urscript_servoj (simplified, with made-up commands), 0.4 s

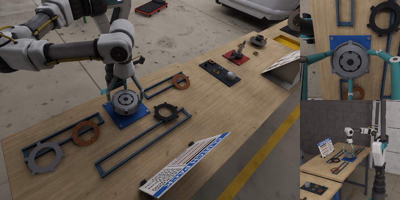R joints 91 52 -78 108 -90 99 -95, 478 -178 84, 0 0 -100, 87 -48 0, 114, tips 0 -61 199, 55 33 200, -55 34 199. Torso joints 303. Base. Camera 894 -400 621, -49 43 -76, 59 80 8
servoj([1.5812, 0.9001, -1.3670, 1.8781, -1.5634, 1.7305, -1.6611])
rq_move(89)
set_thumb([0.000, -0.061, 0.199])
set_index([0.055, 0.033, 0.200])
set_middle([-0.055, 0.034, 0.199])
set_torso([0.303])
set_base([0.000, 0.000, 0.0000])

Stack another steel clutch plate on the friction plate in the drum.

servoj([1.5543, 0.9037, -1.3773, 1.8832, -1.5877, 1.7057, -1.6631])
rq_move(111)
set_thumb([0.000, -0.039, 0.198])
set_index([0.029, 0.017, 0.198])
set_middle([-0.024, 0.015, 0.197])
set_base([0.000, 0.000, 0.0001])
